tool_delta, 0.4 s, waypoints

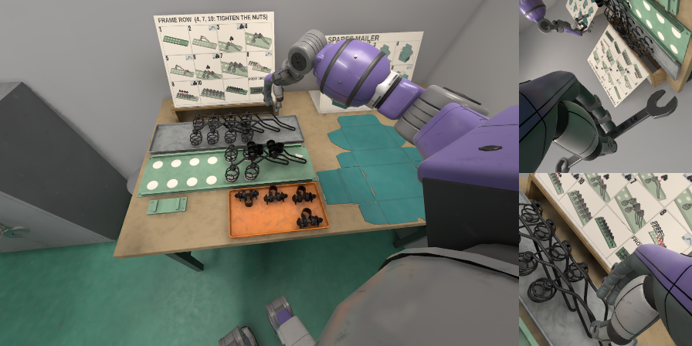R 46 387 555, 1 100 0, -50 0 87, 29, tips 15 25 124, 23 69 125, 7 69 125, -10 40 66. L -509 318 121, -50 0 87, -87 -1 -50, 7, tips 14 -37 125, 22 -59 126, 4 -60 126, -10 -41 66. Base. Head -30 55. Camera 559, 0 82 58, 100 0 0

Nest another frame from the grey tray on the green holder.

R499499500500500500499t500500500i500500500m500500500r500500500 L500500500500500500493t502483494i499509497m500508497r500500499 B510518537
